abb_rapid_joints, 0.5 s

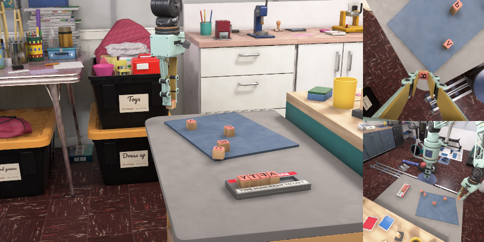R joints -44 64 86 0 29 -99, 662 613 799, 1 1 -100, -60 -80 -1, 31. Torso joints 251. Base. Camera 466 -1060 1225, 14 95 -29, 99 -15 -2
MoveAbsJ [-44.2,64.0,86.1,-0.3,29.3,-99.1], vmax, fine, tool0;
g_MoveTo 30.7;
Set_torso [250.9];
Set_base [0.0,0.0,0.0];

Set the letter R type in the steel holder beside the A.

MoveAbsJ [-34.8,60.6,94.1,0.3,25.4,-78.5], vmax, fine, tool0;
g_MoveTo 25.9;
Set_base [0.0,-0.1,0.0];
